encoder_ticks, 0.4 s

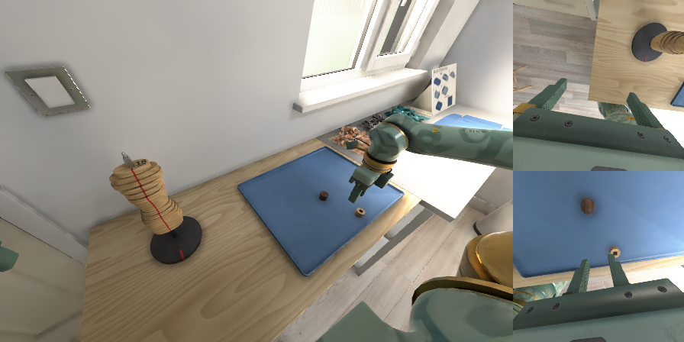R joints 80 101 -77 123 -121 95 -14, 350 -472 112, 0 -1 -100, 14 -99 1, 35. L joints 139 59 -101 122 156 -120 103, 414 256 298, 0 0 -100, 0 -100 0, 110. Torso joints 218. Base. Head -28 42. Camera 194 -40 518, 66 -35 -67, -47 -88 0
2964,3200,1171,3450,675,3129,1888,35,3628,2722,900,3432,3829,680,3225,110,218,0,0,2048,1729,2525

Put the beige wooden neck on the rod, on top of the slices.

2931,3238,1091,3390,704,2992,1913,35,3629,2722,899,3432,3828,680,3225,110,218,0,0,2048,1729,2525
